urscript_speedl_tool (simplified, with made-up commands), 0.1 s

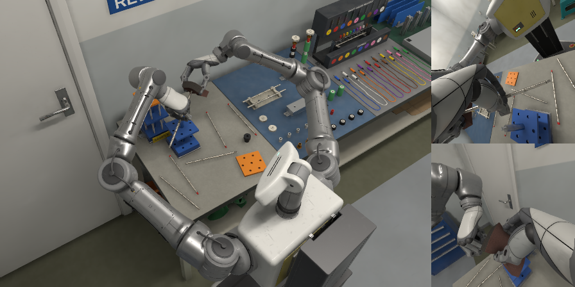R -77 1023 1085, -25 67 -70, -94 -1 33, 36, tips 13 20 135, 25 73 136, 7 71 136, -11 74 132. L -120 1098 1004, 9 96 26, -95 0 33, 0, tips 18 -42 121, 20 -59 122, 7 -49 68, -11 -47 60. Base. Camera 1362, 1 78 63, 100 -1 0

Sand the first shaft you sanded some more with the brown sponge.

right: speedl(in_tool([-0.001, 0.140, 0.005, 0.05, -0.04, -0.01]), a=5)
right: rq_move(202)
right: set_thumb([0.000, 0.000, 0.000])
right: set_index([0.000, 0.000, 0.000])
right: set_middle([0.000, 0.000, 0.000])
right: set_ring([0.000, 0.000, 0.000])
left: speedl(in_tool([0.002, 0.008, 0.003, 0.00, 0.00, 0.00]), a=5)
left: rq_move(255)
left: set_thumb([0.000, 0.000, 0.000])
left: set_index([0.000, 0.000, 0.000])
left: set_middle([0.000, 0.000, 0.000])
left: set_ring([0.000, 0.000, 0.000])
set_base([0.000, 0.000, 0.00])
